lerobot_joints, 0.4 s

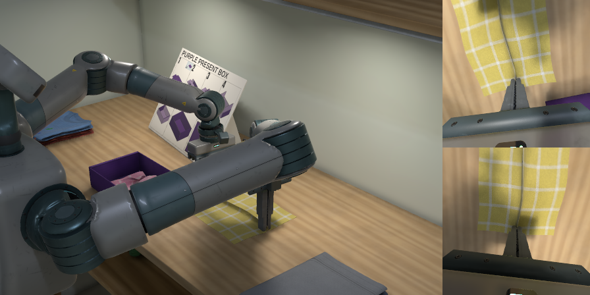R joints 105 20 -116 87 -73 68 -25, 659 -76 814, 0 5 -100, 100 -7 0, 2. L joints 101 28 -110 89 -77 74 -37, 664 144 814, -1 -5 -100, -100 7 1, 2. Torso joints 568. Base. Camera -379 -1306 1754, 54 73 -41, 80 -60 -3
{"right_j1.pos": 105.1, "right_j2.pos": 19.8, "right_j3.pos": -115.8, "right_j4.pos": 87.3, "right_j5.pos": -73.0, "right_j6.pos": 68.0, "right_j7.pos": -24.7, "right_grip.pos": 2, "left_j1.pos": 101.5, "left_j2.pos": 28.3, "left_j3.pos": -110.0, "left_j4.pos": 88.5, "left_j5.pos": -77.3, "left_j6.pos": 73.6, "left_j7.pos": -37.4, "left_grip.pos": 2, "t1.pos": 568.3, "forward.pos": 0.0, "left.pos": 0.0, "turn_left.pos": 0.0}

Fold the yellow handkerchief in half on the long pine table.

{"right_j1.pos": 106.4, "right_j2.pos": 20.2, "right_j3.pos": -114.6, "right_j4.pos": 87.1, "right_j5.pos": -71.6, "right_j6.pos": 69.6, "right_j7.pos": -25.7, "right_grip.pos": 0, "left_j1.pos": 103.1, "left_j2.pos": 28.6, "left_j3.pos": -109.1, "left_j4.pos": 88.8, "left_j5.pos": -76.2, "left_j6.pos": 74.9, "left_j7.pos": -37.1, "left_grip.pos": 2, "t1.pos": 568.3, "forward.pos": 0.2, "left.pos": 0.0, "turn_left.pos": 0.0}
